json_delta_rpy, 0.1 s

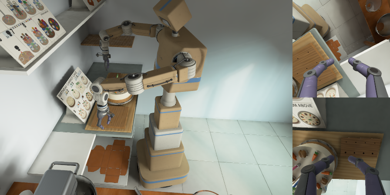R 476 -434 1048, 0 1 -100, -23 -97 -1, 33, tips 0 -25 146, 0 25 147. L 500 257 1021, 1 0 -100, 66 75 1, 34, tips 0 26 146, 0 -26 147. Base. Camera 405 1094 1893, -15 -77 -62, -98 17 3

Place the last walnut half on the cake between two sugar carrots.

{"right": {"position": {"x": -0.5, "y": -11.6, "z": 0.5}, "grip": 0.26}}
